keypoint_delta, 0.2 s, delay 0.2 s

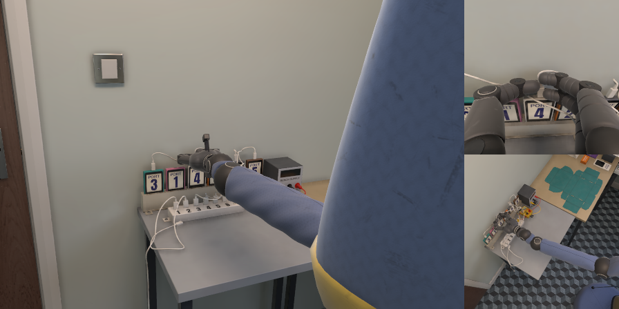R -104 432 1276, -33 20 92, 94 1 33, 0, tips 0 -14 158, 15 4 160, -15 13 160. Base. Camera 602, 1 31 95, 100 -4 0

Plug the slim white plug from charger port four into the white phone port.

R497494502506511501498509498t500509495i500493496m500492496 B500500500
